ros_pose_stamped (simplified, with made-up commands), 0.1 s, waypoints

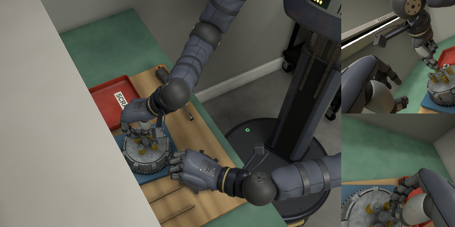R 570 -264 114, 0 0 -100, 43 -90 0, 9, tips 14 35 124, 23 58 125, 6 60 126, -10 42 56, -22 42 51. L 611 -91 181, 15 -60 -79, -19 76 -62, 13, tips 15 -27 124, 15 -66 125, 7 -43 74, -10 -40 66, -21 -39 60. Base. Camera 999 203 1117, -44 -36 -82, -63 78 0
right_pose: {position: {x: 0.5704, y: -0.2635, z: 0.1144}, orientation: {x: 0.975, y: 0.221, z: -0.001, w: 0.002}}
right_gripper: {position: 0.0088}
right_thumb: {thumb_x: 0.0140, thumb_y: 0.0348, thumb_z: 0.1243}
right_index: {index_x: 0.0232, index_y: 0.0575, index_z: 0.1250}
right_middle: {middle_x: 0.0062, middle_y: 0.0597, middle_z: 0.1260}
right_ring: {ring_x: -0.0096, ring_y: 0.0419, ring_z: 0.0557}
right_little: {little_x: -0.0219, little_y: 0.0419, little_z: 0.0507}
left_pose: {position: {x: 0.6115, y: -0.0909, z: 0.1813}, orientation: {x: -0.114, y: 0.938, z: -0.324, w: 0.039}}
left_gripper: {position: 0.0126}
left_thumb: {thumb_x: 0.0147, thumb_y: -0.0272, thumb_z: 0.1240}
left_index: {index_x: 0.0152, index_y: -0.0662, index_z: 0.1250}
left_middle: {middle_x: 0.0066, middle_y: -0.0434, middle_z: 0.0740}
left_ring: {ring_x: -0.0096, ring_y: -0.0405, ring_z: 0.0661}
left_little: {little_x: -0.0214, little_y: -0.0389, little_z: 0.0597}
base: {forward: 0.0000, left: 0.0000, turn_left: 0.000}

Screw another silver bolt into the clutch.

right_pose: {position: {x: 0.5716, y: -0.2631, z: 0.1130}, orientation: {x: 0.975, y: 0.221, z: -0.001, w: 0.001}}
right_gripper: {position: 0.0175}
right_thumb: {thumb_x: 0.0141, thumb_y: 0.0314, thumb_z: 0.1244}
right_index: {index_x: 0.0232, index_y: 0.0635, index_z: 0.1250}
right_middle: {middle_x: 0.0063, middle_y: 0.0638, middle_z: 0.1262}
right_ring: {ring_x: -0.0096, ring_y: 0.0409, ring_z: 0.0597}
right_little: {little_x: -0.0219, little_y: 0.0409, little_z: 0.0536}
left_pose: {position: {x: 0.6121, y: -0.0914, z: 0.1810}, orientation: {x: -0.114, y: 0.938, z: -0.324, w: 0.038}}
left_thumb: {thumb_x: 0.0149, thumb_y: -0.0272, thumb_z: 0.1240}
left_index: {index_x: 0.0151, index_y: -0.0664, index_z: 0.1250}
left_middle: {middle_x: 0.0064, middle_y: -0.0428, middle_z: 0.0727}
left_ring: {ring_x: -0.0096, ring_y: -0.0403, ring_z: 0.0658}
left_little: {little_x: -0.0210, little_y: -0.0390, little_z: 0.0588}
base: {forward: 0.0002, left: -0.0001, turn_left: 0.000}
